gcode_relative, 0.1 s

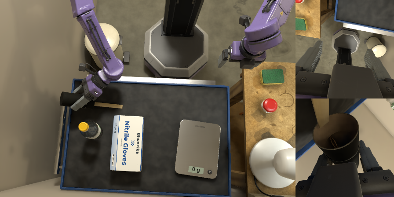R 641 -484 68, 59 -75 -30, 75 36 56, 58. L 523 103 268, 0 0 -100, 0 -100 0, 94. Camera 836 -174 1080, -22 -1 -98, -5 100 0

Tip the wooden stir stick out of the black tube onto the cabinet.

T1 G91 G1 X0.7 Y-1.8 Z0.1 A0.0 B0.0 C0.0 S53.5
